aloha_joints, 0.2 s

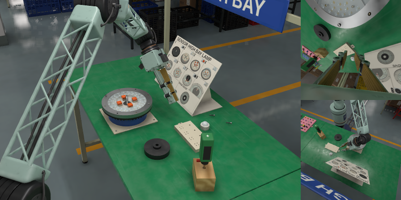R joints 45 51 76 -35 77 -74, 485 -725 124, -61 -18 -78, 60 -74 -30, 34. Torso joints 34. Camera -592 -102 913, 76 -36 -54, -43 -90 -1
[0.790, 0.894, 1.324, -0.607, 1.341, -1.295, 0.19, 0.034]

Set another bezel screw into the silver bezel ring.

[0.897, 0.887, 1.290, -0.511, 1.263, -1.433, 0.19, 0.034]
